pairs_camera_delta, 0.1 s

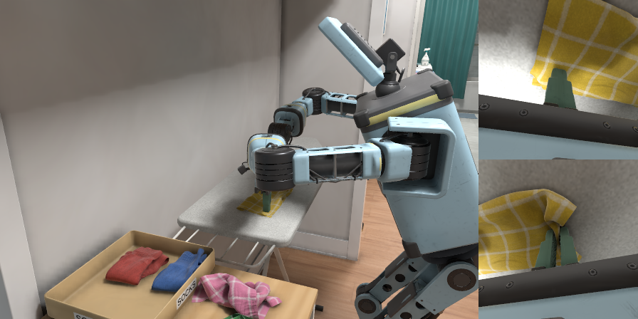R 144 102 1462, -1 96 28, 43 -25 87, 8. L 91 161 1288, 0 94 34, 40 -31 86, 0. Base. Camera 1466, -1 -95 -33

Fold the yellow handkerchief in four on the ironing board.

R: position x=-2 y=+4 z=-2 rotation rx=-0.3 ry=+0.1 rz=-0.2 grip=-2 | L: position x=-1 y=+3 z=+0 rotation rx=-0.2 ry=+0.0 rz=+0.0 | base forward=+0 left=+0 turn_left=+0.0
